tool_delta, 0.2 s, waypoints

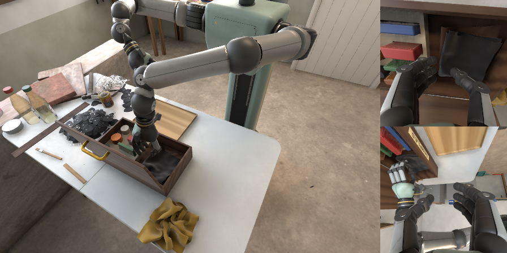R -165 488 684, 52 66 -54, 67 8 74, 38, tips 0 -29 145, 23 28 147, 0 27 147, -23 28 146. L -197 648 464, -13 99 -8, 86 7 -50, 27, tips 0 23 145, 23 -21 146, 0 -21 146, -23 -21 147. Base. Camera 729, -3 74 67, 100 4 0

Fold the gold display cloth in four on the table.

R500500500500500500501t500499500i500500500m500501500r500500500 L499501488500500500501t500501500i500500500m500499500r500500500
